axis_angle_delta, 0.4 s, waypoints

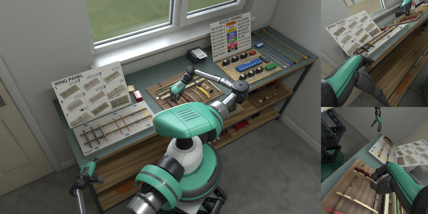R 333 -443 916, 1 7 -100, 38 92 7, 0, tips 15 40 124, 24 54 125, 6 54 125, -10 40 61, -21 40 55. L 423 205 873, -4 -36 -93, -62 74 -26, 96, tips 15 12 123, 21 -106 124, 4 -106 125, -13 -107 122, -28 -104 102. Base. Camera -156 567 2106, 34 -57 -75, -84 -55 4

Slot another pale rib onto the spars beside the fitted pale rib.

right position: 0.0 0.0 0.8; rotation: 0.56 0.81 0.17 0.2; thumb: 0.2 1.3 -0.5; index: -0.2 -0.7 -0.3; middle: 0.0 -0.7 -0.3; ring: 0.0 0.1 -0.4; little: 0.0 0.0 -0.3
left position: 0.0 0.0 0.0
base: 0.0 0.0 0.0
